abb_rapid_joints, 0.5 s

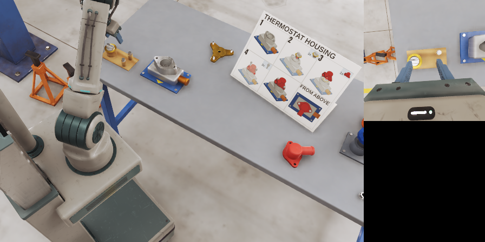R joints -28 39 29 107 -56 35 81, 447 398 125, 31 8 -95, 25 -97 0, 58. Torso joints 514. Base. Camera -93 -567 1144, 38 38 -84, 73 -68 2
MoveAbsJ [-28.3,39.1,28.7,106.7,-55.8,34.5,80.6], vmax, fine, tool0;
g_MoveTo 58.0;
Set_torso [513.8];
Set_base [0.0,0.0,0.0];

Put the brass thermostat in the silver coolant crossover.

MoveAbsJ [-35.8,47.3,23.8,101.6,-59.7,32.7,87.6], vmax, fine, tool0;
